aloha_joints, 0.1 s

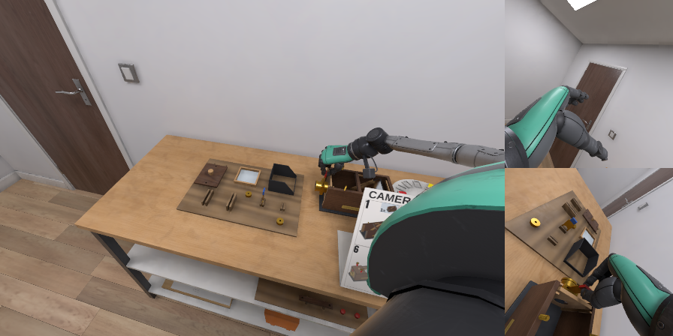R joints 19 81 -43 71 132 -37 -91, 441 -561 138, 21 -18 -96, 73 68 4, 0, tips 15 36 124, 16 53 126, 6 45 64, -10 42 58, -22 41 52. L joints 21 44 54 115 82 -73 47, 381 459 682, 69 -71 -15, -69 -58 -44, 96, tips 15 12 123, 21 -106 124, 4 -106 125, -13 -107 122, -28 -104 102. Torso joints 419. Base. Head -30 41. Camera 76 -42 667, 65 -37 -66, -50 -87 0
[0.374, 0.762, 0.937, 2.009, 1.424, -1.281, 0.823, 1.00, 0.015, 0.012, 0.123, 0.021, -0.106, 0.124, 0.004, -0.106, 0.125, -0.013, -0.107, 0.122, -0.028, -0.104, 0.102, 0.331, 1.410, -0.753, 1.234, 2.310, -0.649, -1.588, 0.00, 0.015, 0.036, 0.124, 0.016, 0.053, 0.126, 0.006, 0.045, 0.064, -0.010, 0.042, 0.058, -0.022, 0.041, 0.052, 0.419, 0.000, 0.000, 0.000, -0.520, 0.717]

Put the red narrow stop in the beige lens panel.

[0.374, 0.762, 0.937, 2.009, 1.425, -1.281, 0.823, 1.00, 0.015, 0.012, 0.123, 0.021, -0.106, 0.124, 0.004, -0.106, 0.125, -0.013, -0.107, 0.122, -0.028, -0.104, 0.102, 0.324, 1.401, -0.752, 1.228, 2.312, -0.644, -1.598, 0.00, 0.017, 0.046, 0.122, 0.018, 0.047, 0.124, 0.006, 0.044, 0.064, -0.011, 0.042, 0.058, -0.021, 0.041, 0.052, 0.419, 0.000, 0.000, 0.000, -0.517, 0.715]
